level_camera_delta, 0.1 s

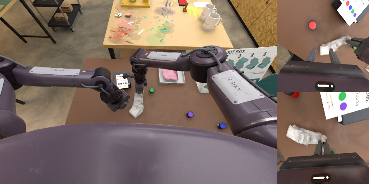R 7 686 349, 0 99 -14, 3 14 99, 7. L -86 623 230, 14 98 14, 72 -20 67, 44. Base. Camera 741, 0 89 45, 100 0 0

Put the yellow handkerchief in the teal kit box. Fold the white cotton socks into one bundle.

R499483490500506500499 L477497504501517504502 B500500500
